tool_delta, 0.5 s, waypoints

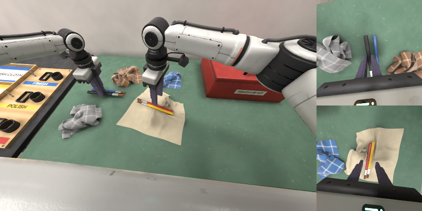R -4 386 320, 0 100 -1, -40 0 -92, 47. L -300 439 403, 0 100 -1, 11 1 99, 14. Base. Head 6 54. Camera 1269, 0 81 58, 100 0 0

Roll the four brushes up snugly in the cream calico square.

R489502523501500500500 L500500514500499500515 B500500500
